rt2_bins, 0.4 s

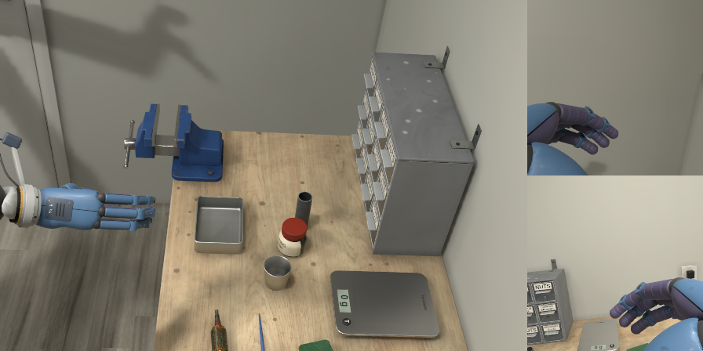R 747 -209 372, 45 67 -59, 89 -40 21, 110, tips 15 -21 141, 23 104 142, 6 104 142, -11 105 137. L 433 483 419, 86 3 -51, -13 -95 -28, 116, tips 15 27 139, 23 -111 142, 6 -111 142, -11 -111 137. Camera 923 -1043 1204, 6 74 -68, 100 -2 7

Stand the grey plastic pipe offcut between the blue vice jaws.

0 183 173 106 96 123 138 85 128 140 129 128 117 128 128 116 128 128 117 128 128 129 128 128 128 128 0 128 128 128 128 128 128 128 128 128 128 128 128
